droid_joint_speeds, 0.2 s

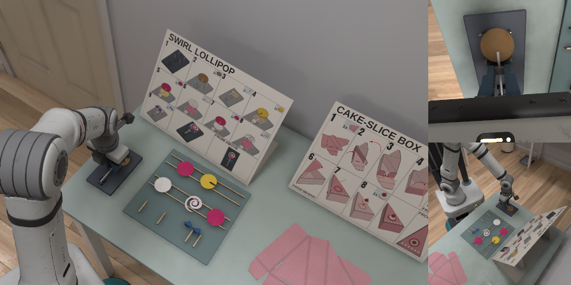R joints -43 17 123 0 40 26, 365 288 31, 0 0 -100, 30 -95 0, 14. Torso joints 375. Camera 150 -272 1053, 41 36 -84, 75 -65 9

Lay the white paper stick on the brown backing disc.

[0.00, 0.01, 0.01, 0.00, -0.01, 0.00, 0.74, 0.000]
